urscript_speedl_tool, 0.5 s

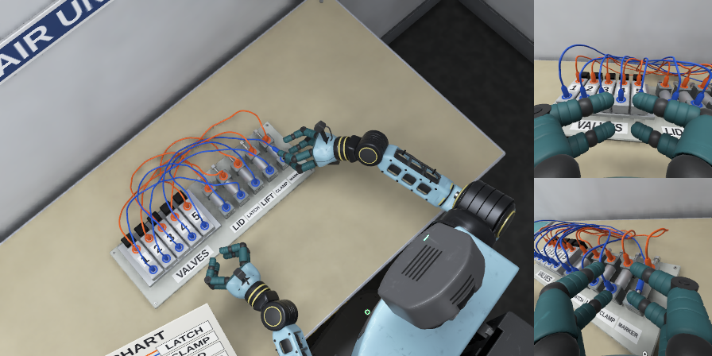R -17 1587 624, -90 40 16, 29 29 91, 28, tips 19 -28 131, 19 16 129, -19 12 125, -19 -21 127. L -196 1587 357, -71 18 68, 70 0 72, 16, tips 19 16 109, 19 -16 109, -19 -16 109, -19 16 109. Base. Camera 1703, -4 94 33, 100 4 0

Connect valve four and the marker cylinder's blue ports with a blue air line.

speedl(in_tool([0.011, -0.007, -0.016, -0.46, -0.44, 0.02]), a=5) # right
rq_move(182) # right
set_thumb([0.000, 0.000, 0.000]) # right
set_index([0.000, 0.005, 0.002]) # right
set_middle([0.000, 0.005, 0.003]) # right
set_ring([0.000, -0.007, 0.003]) # right
speedl(in_tool([0.003, 0.001, -0.030, 0.02, -0.01, 0.00]), a=5) # left
rq_move(218) # left
set_thumb([0.000, 0.000, 0.000]) # left
set_index([0.000, 0.000, 0.000]) # left
set_middle([0.000, 0.000, 0.000]) # left
set_ring([0.000, 0.000, 0.000]) # left
set_base([0.000, 0.000, 0.000])
